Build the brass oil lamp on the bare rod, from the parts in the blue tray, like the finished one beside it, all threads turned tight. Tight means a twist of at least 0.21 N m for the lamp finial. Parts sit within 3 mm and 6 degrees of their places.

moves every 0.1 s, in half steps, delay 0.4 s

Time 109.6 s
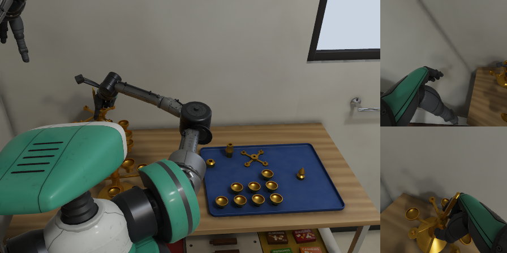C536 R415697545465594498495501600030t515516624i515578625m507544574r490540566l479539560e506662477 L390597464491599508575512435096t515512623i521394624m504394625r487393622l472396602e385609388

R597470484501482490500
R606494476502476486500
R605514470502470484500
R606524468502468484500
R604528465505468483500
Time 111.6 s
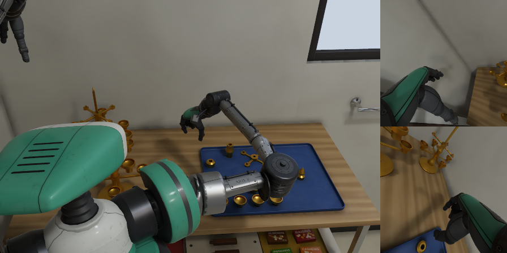C536 R509706519506599509422499562036t515512624i515582625m507544574r490540566l479539560e561674427 L390597464491599508575512435096t515512623i521394624m504394625r487393622l472396602e385610388

R609526464516468494500
R609530462516468494500e495530465
R609528464516468494500
R608528466516468496500
R606530466516468496500
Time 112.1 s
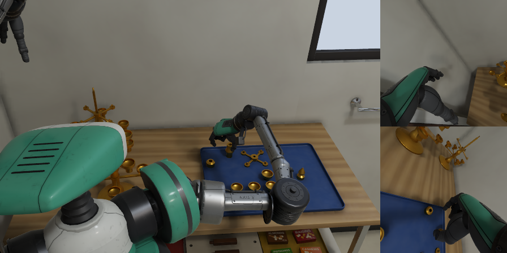C536 R534713511509597524408498540036t515512624i515582625m507544574r490540566l479539560e563680410 L390597464491599508575512435096t515512623i521394624m504394625r487393622l472396602e385609388

R599530468515470498500
R574530476513478497500
R547528487509486498500
R520520493
hold
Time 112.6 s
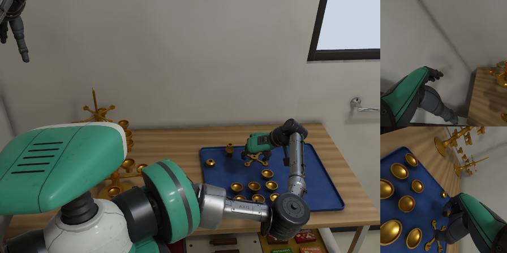C536 R564721501502591542400498510036t515512624i515582625m507544574r490540566l479539560e562686404 L390597464491599508575512435096t515512623i521394624m504394625r487393622l472396602e385609388

R500500500
hold
R500502500
R498516501
R498534501498500499500t500504500i500497500
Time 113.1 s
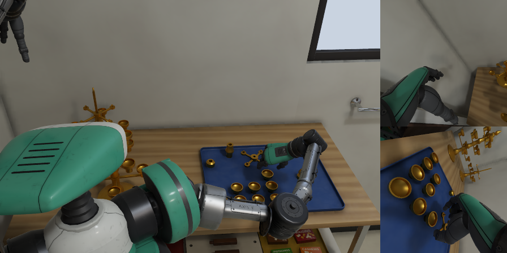C536 R575727497498588548400498498036t515512624i515582625m507544574r490540566l479539560e562687406 L390597464491599508575512435096t515512623i521394624m504394625r487393622l472396602e385609388

R498542499t500510500i500491500
R498538499t500512500i500488500
R500522500t500505500i501496500l500500499
R500508500t500507499i501494499m500500498r500500498l500500498
Rt501507499i501492499m500500497r500500497l500500497
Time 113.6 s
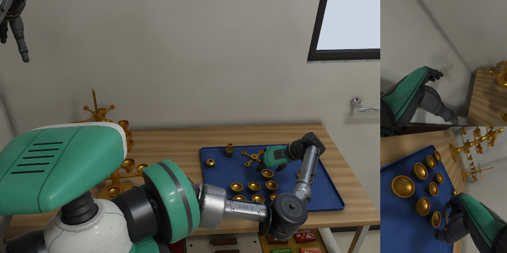C536 R575731497498588547400499498035t515513624i515581625m507544574r490540566l479539560e562688406 L390597464491599508575512435096t515512623i521394624m504394625r487393622l472396602e385609388

Rt501510498i501489498m500500497
Rt501511498i501488498m500500497r500500497l501501498
Rt501513498i501487498m500500497r500500497l501501498
Rt501514497i501486497m500500497l501501498
Rt502515497i502485497m500500497r500501497l500500498
Rt502517496i502484496m500500497l500500498
Ri503483496r500501498
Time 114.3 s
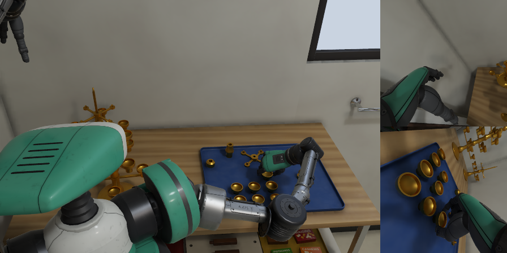C536 R575736497498588547400499498022t515521624i515573625m507544570r490540562l479540556e562689407 L390597464491599508575512435096t515512623i521394624m504394625r487393622l472396602e385609388

R498496499t502519496i503482496m500501498r500501498l500501498
R491480504t502520495i503481495m500501498
R479460509500502500500
R451448522500504500500i501480495r500501498l500501499
R425446534500504500500
R406450542500506500500e500498506
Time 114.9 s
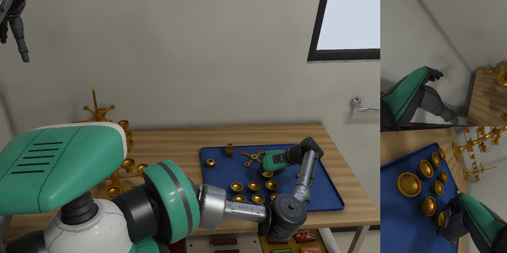C536 R575736497498588547400499498021t515522624i516573625m507544565r490542558l478541553e562689407 L390597464491599508575512435096t515512623i521394624m504394625r487393622l472396602e385609388

R400456544502506501500
R397458545502506501500
R397458545502506501500
R399458546500508500500
R400460544499506502500
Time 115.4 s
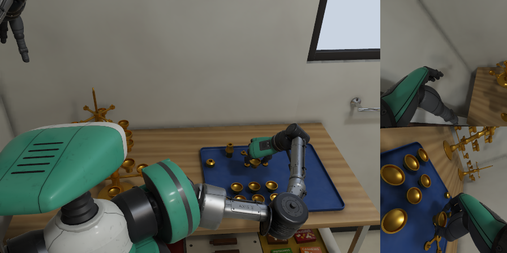C536 R561724504500589546400499502022t515522624i515572625m507545564r490543556l478542551e562687406 L390597464491599508575512435096t515512623i521394624m504394625r487393622l472396602e385609388

R398460543501506502500e497482549
R400460544502506501500e495482552
R400458544502506501500e491482558
R399458546502508501500
R397460545502508501500
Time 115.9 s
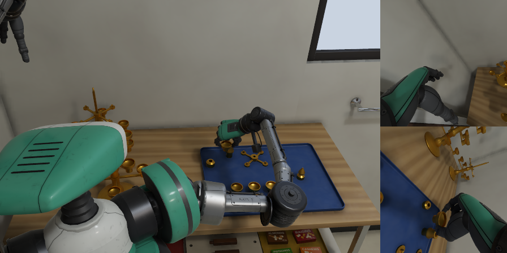C536 R535714516503589546400500508022t515522624i515572625m507545564r490543556l478542551e563683414 L390597464491599508575512435096t515512623i521394624m504394625r487393622l472396602e385609388

R400460544500506500500
R400458544500506500500
R399458546502506501500
R398460543502506501500
R400460544502506501500
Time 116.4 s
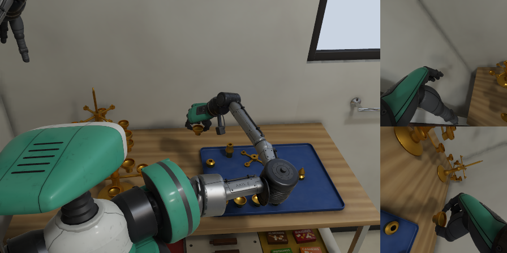C536 R509703528506588546401500514022t515522624i515572625m507545564r490543556l478542551e560677430 L390597464491599508575512435096t515512623i521394624m504394625r487393622l472396602e385609388

R400458544502508501500
R398458542502508501500
R397460537502506501500e434464563
R396460535502506501500e427462557
R393458530502506501500e420460553
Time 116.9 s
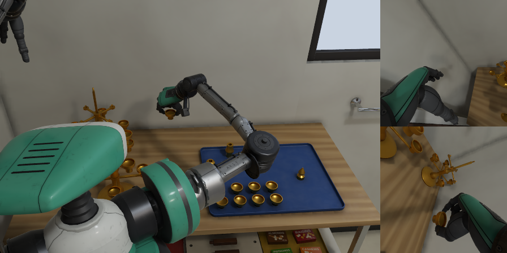C536 R483693540509589545402500520022t515522624i515572625m507545564r490543556l478542551e549668450 L390597464491599508575512435096t515512623i521394624m504394625r487393622l472396602e385609388

R393460523500508500500e413464548
R392458519502508501500e409462540
R392460517502506501500e406464533
R391458513502506501500
R391458506502506501500
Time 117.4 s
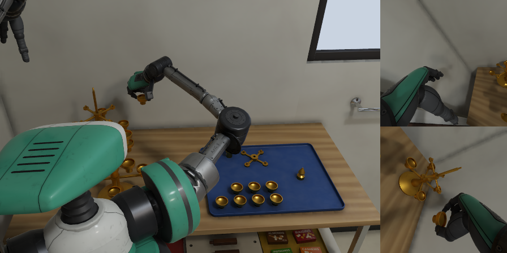C536 R456682550512589545403500526022t515522624i515572625m507545564r490543556l478542551e530658467 L390597464491599508575512435096t515512623i521394624m504394625r487393622l472396602e384609388

R390458502502506501500
R390462502502506501500
R389480504502506501500
R398508504502506499500e391492490
R431552503e439510496
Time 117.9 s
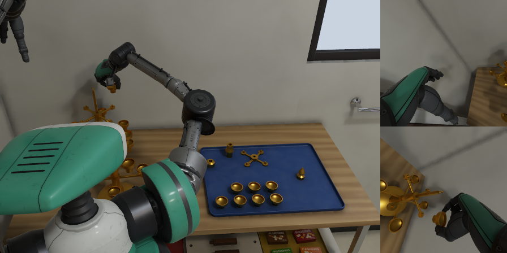C536 R428672554514589544405500532022t515522624i515572625m507545564r490543556l478542551e505650475 L390597464491599508575512435096t515512623i521394624m504394625r487393622l472396602e385610388

R468582502502502501500
R495586503
R504562501
R504532499
hold
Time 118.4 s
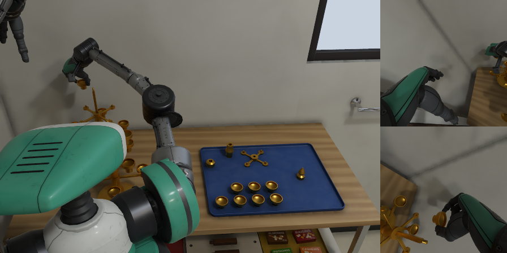C536 R401671555517588544407500536022t516522624i515573625m507545564r490543556l478542551e479647475 L389597464491599508575512435096t515512623i521394624m504394625r487393622l472396602e385609388

hold
hold
R501512502
R501522504501500498500
R501524502
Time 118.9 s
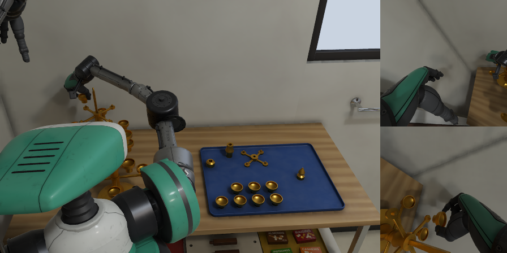C536 R401685555517588544407500537022t516522624i515572625m507545564r490543556l478542551e482652477 L390597464491599508575512435096t515512623i521394624m504394625r487393622l472396602e385609388

R500518500
R501518498
R501518498t500515497i502485497m500500499
Rt500505499i501495499
R500504500t500499500i500501500m500500501
